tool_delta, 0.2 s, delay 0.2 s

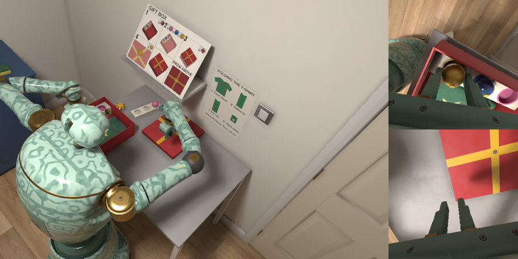R 59 1158 888, 0 100 1, 66 0 75, 19. L -425 1228 1007, 1 100 0, 45 0 89, 40. Base. Camera 2097, 13 77 63, 99 -16 0

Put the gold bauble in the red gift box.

R500500501 L500500504500500500498 B500500500
